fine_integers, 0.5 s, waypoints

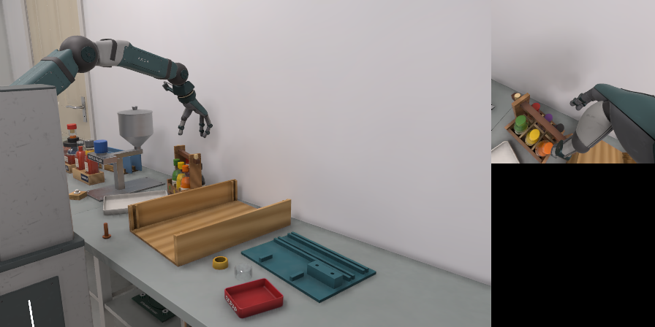R 181 -701 262, 19 15 -97, -15 -97 -18, 81, tips 15 -1 124, 24 94 128, 6 95 125. Base. Camera -1056 205 555, 70 -67 -26, -69 -72 0
18085,-70125,26163,-29545,2432,-2656,8061,1518,-105,12412,2389,9438,12753,608,9475,12523,0,0,0

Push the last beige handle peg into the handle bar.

20566,-70964,24161,-30354,441,-1915,8066,1529,-111,12409,2444,9903,12559,603,9497,12523,2,0,0
